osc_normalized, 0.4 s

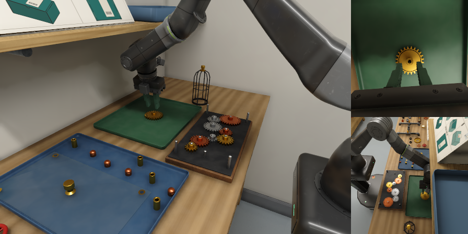R 696 -225 61, 0 -24 -97, -100 0 0, 30. Camera 263 483 428, 38 -81 -45, -90 -44 4

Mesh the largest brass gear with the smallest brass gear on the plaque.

[0.000, -0.011, -0.034, 0.000, 0.000, 0.000, 0.46]
